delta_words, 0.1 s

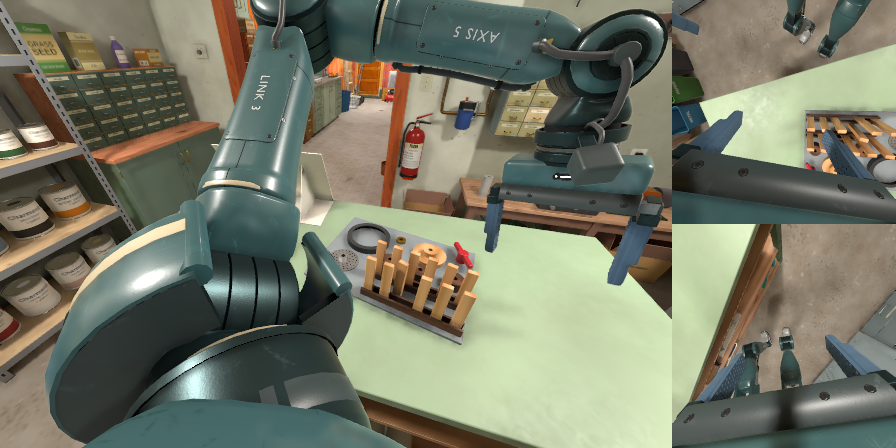R 389 309 -80, 0 100 0, 46 0 -89, 110. L 265 210 228, 13 97 -19, -69 23 69, 110. Base. Head 63 35. Camera 1388, 0 58 81, 100 0 0

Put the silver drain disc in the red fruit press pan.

R right 0 L right 6 down 12 away 16 tipnear 8 ccw 12 tipright 2 B500500500
